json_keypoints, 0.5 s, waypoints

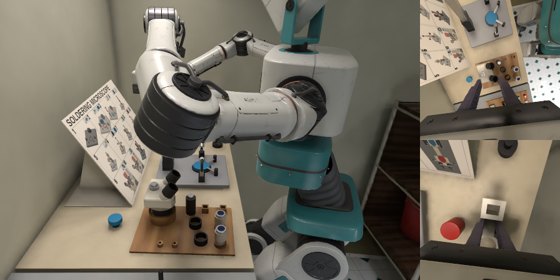R 512 -231 15, -1 0 -100, 35 -94 -1, 32. L 330 260 238, 0 0 -100, -98 -18 0, 50. Base. Camera 50 805 535, 27 -86 -43, -95 -32 3
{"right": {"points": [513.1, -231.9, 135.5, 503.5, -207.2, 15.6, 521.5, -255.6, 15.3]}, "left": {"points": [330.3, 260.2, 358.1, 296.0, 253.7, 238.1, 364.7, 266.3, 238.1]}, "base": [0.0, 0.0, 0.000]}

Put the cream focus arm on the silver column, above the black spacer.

{"right": {"points": [506.4, -215.0, 239.2, 502.3, -205.1, 119.2, 509.2, -223.8, 119.1]}, "left": {"points": [330.3, 260.0, 357.8, 296.0, 253.5, 237.8, 364.7, 266.1, 237.9]}}
